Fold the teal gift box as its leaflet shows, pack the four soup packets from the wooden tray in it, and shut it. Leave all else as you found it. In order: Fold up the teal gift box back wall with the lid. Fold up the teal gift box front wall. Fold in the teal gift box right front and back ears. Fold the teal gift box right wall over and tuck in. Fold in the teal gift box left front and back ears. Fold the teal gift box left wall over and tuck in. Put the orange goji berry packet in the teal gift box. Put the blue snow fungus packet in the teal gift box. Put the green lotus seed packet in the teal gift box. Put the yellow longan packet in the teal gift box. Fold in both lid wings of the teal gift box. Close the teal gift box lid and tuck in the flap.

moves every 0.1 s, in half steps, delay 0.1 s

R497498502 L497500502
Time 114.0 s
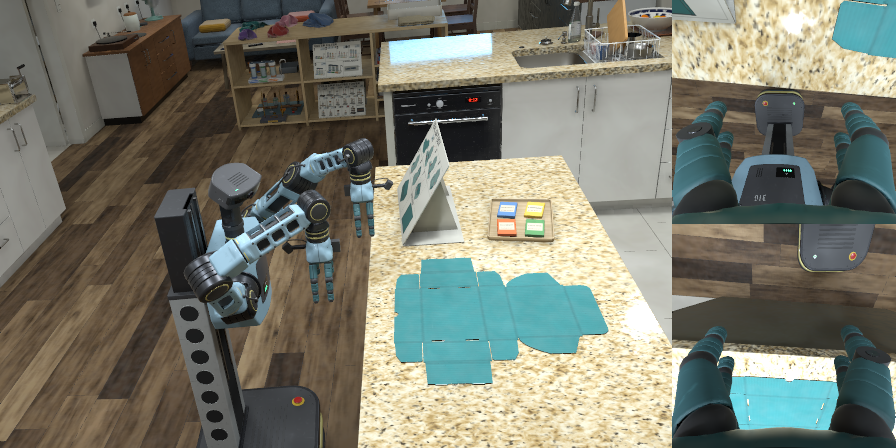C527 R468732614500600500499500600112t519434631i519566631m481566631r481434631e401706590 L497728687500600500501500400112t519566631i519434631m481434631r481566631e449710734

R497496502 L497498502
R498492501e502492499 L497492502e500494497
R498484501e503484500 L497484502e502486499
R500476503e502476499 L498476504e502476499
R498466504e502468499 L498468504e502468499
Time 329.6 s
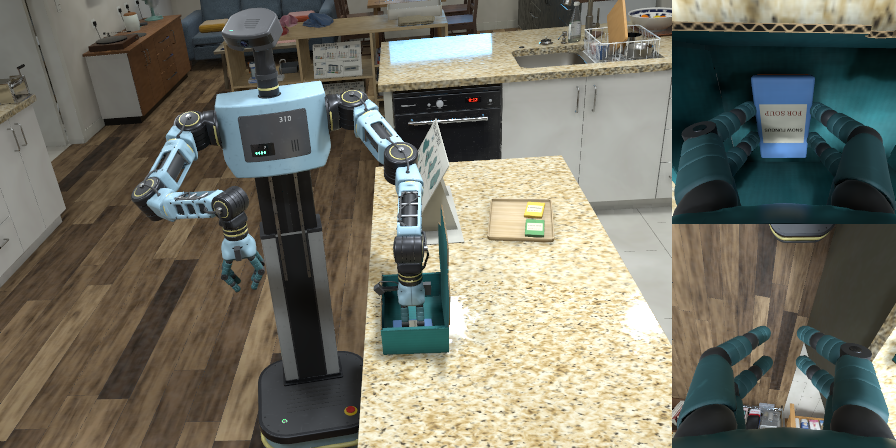C527 R419721606500600500599500511026t519479631i519521631m481521631r481479631e359678653 L522757597500600500506500600051t519533631i519465631m481466631r481533631e525677670

hold
hold
L499498506
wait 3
Lt500493499i500512498m500512498r500488498
Lt500500499i500501500m500501500r500501500
Lt500502500i500498500m500498500r500502500
Lt500504500i500496500m500496500r500504500
Lt500509501i500492500m500492500r500508500
Lt500509500i500492500m500492500r500508500
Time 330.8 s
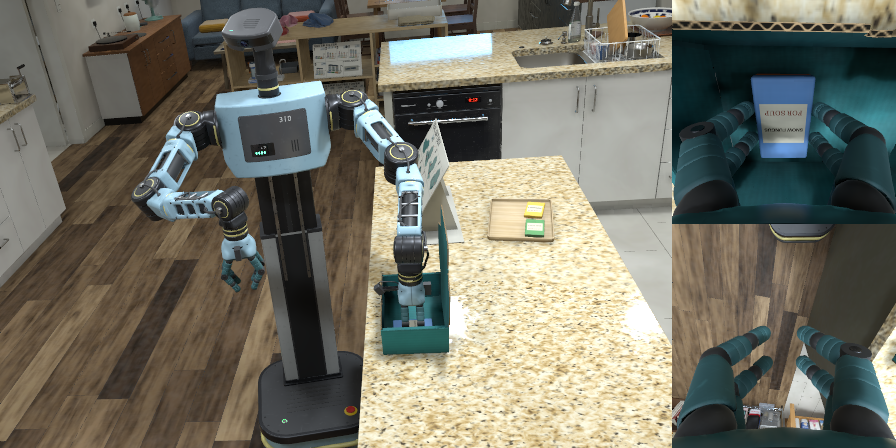C527 R419721606500600500599500511026t519479631i519521631m481521631r481479631e360678653 L522757597500600500506500600061t519538631i519461631m481462631r481538631e525677670

Lt500506500i500495500m500495500r500506500
Lt500501500i500499500r500502500
L499482506
L498454504
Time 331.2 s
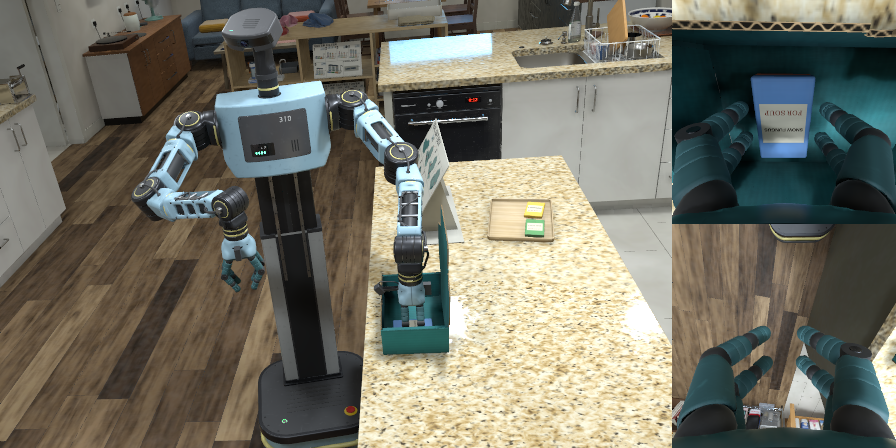C527 R419721606500600500599500511026t519479631i519521631m481521631r481479631e360678653 L522757597500600500506500600071t519543631i519456631m481457631r481543631e525677670

L496426505e532464507
L494406509e538452505
L493404522
L490410541
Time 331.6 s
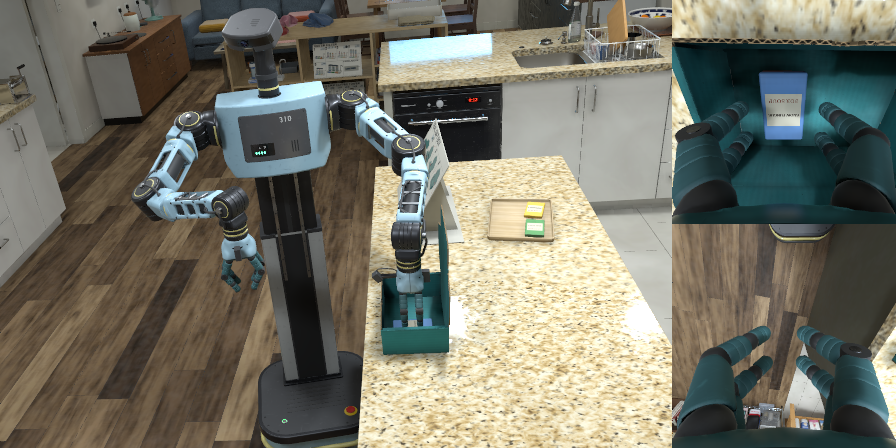C527 R419721606500600500599500511026t519479631i519521631m481521631r481479631e359678653 L522744598500600499506501600070t519543631i519457631m481457631r481543631e533670672

L491428567
L492446593
L493460612
L494470624
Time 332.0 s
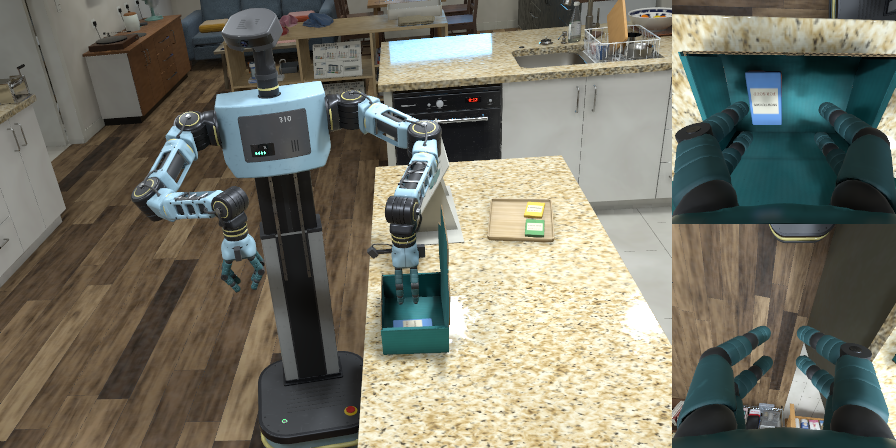C527 R419721606500600500599500511026t519479631i519521631m481521631r481479631e359678653 L521734610501600499506501600070t519543631i519457631m481457631r481543631e546665682

L492478608e557482570
L494488572
hold
hold
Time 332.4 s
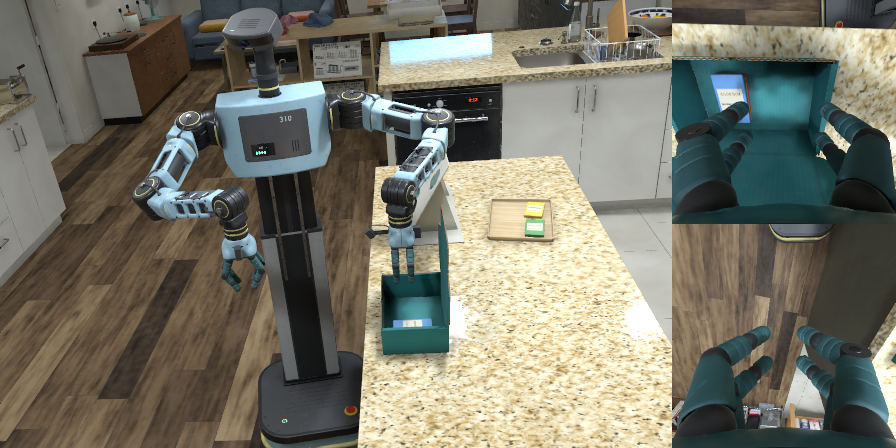C527 R420721607500600500599500511026t519479631i519521631m481521631r481479631e360678653 L520731623500600499506501600070t519543631i519457631m481457631r481543631e553663692

hold
hold
hold
R498504504
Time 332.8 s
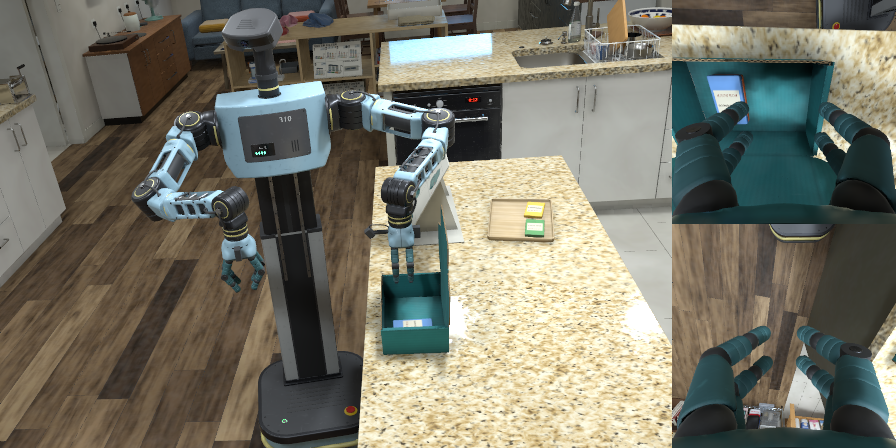C527 R420721606500600500599500511026t519479631i519521631m481521631r481479631e360678653 L520731624500600500506500600070t519543631i519457631m481457631r481543631e553663692

R498514504e502514499 L500496503e498510497
R497526502e503526498 Le499520498
R498534501e503538498 Le502528499
R498540501e503542498 Le502530499
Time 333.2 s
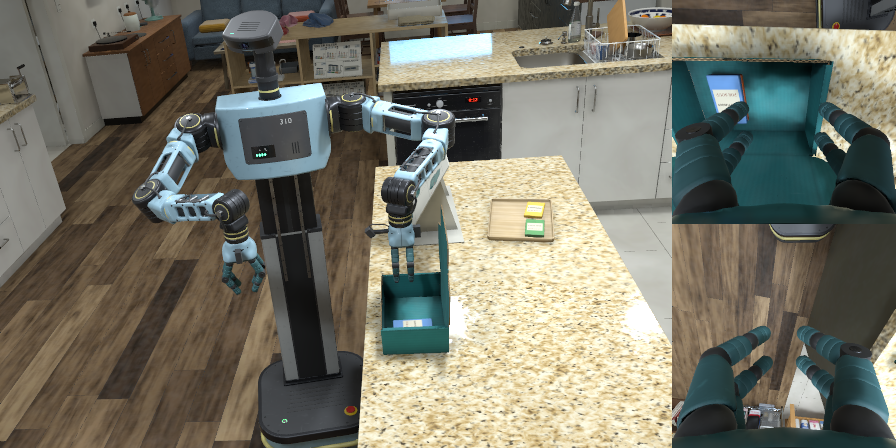C527 R419725606500600500599500511026t519479631i519521631m481521631r481479631e359682653 L520731624500600500506500600070t519543631i519457631m481457631r481543631e554665692

R500540503e504544499 Le500530497
R498538504e503540500 L497500502e499528498
R498530504e503532500 Le498524497
R500520503e502518499
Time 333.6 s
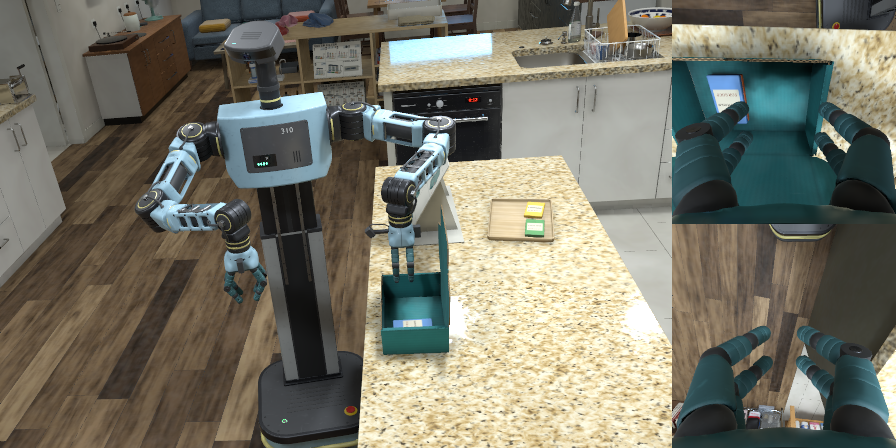C527 R419731606500600500599500511026t519479631i519521631m481521631r481479631e360688653 L520731624500600500506500600070t519543631i519457631m481457631r481543631e554669692

R498510501e503510498
hold
hold
hold
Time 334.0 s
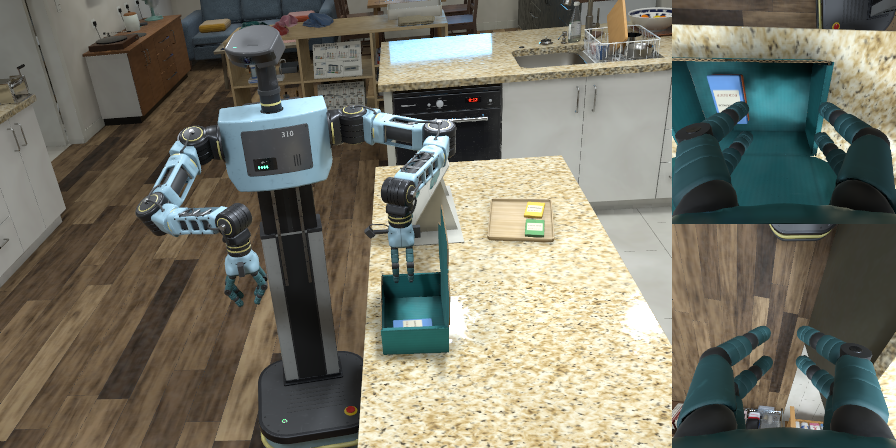C527 R420732606500600500599500511026t519479631i519521631m481521631r481479631e360690653 L520731624500600500506500600070t519543631i519457631m481457631r481543631e554671692

hold
B495501500
B482504500
B467508499
B455511499
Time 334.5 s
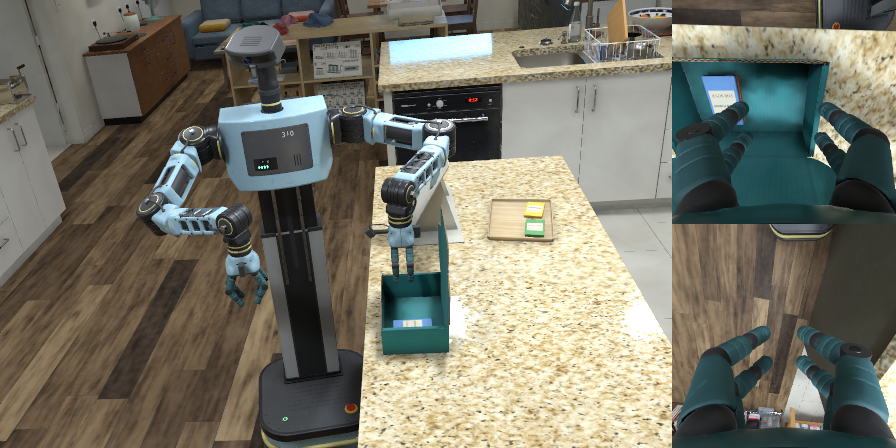C527 R420733612500600501599500511026t519479631i519521631m481521631r481479631e360690660 L520732629500600501506499600070t519543631i519457631m481457631r481543631e555671700

B450511499
B453510499
B465508499
B481505499
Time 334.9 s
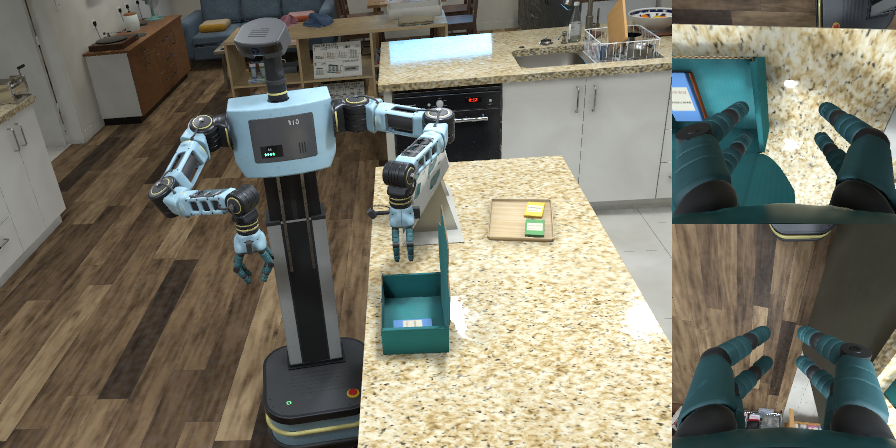C527 R422731635500600499599501511026t519479631i519521631m481521631r481479631e362690679 L523730651500600499506501600070t519543631i519457631m481457631r481543631e557671718

hold
hold
R498502497
L499496508
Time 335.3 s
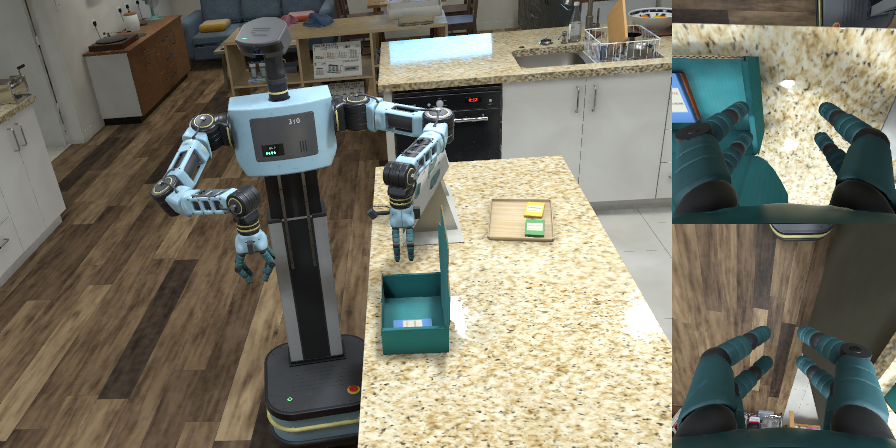C527 R422733632500600500599500510026t519479631i519521631m481521631r481479631e363690680 L522732649500600500506500600070t519543631i519457631m481457631r481543631e557671719

hold
hold
hold
hold
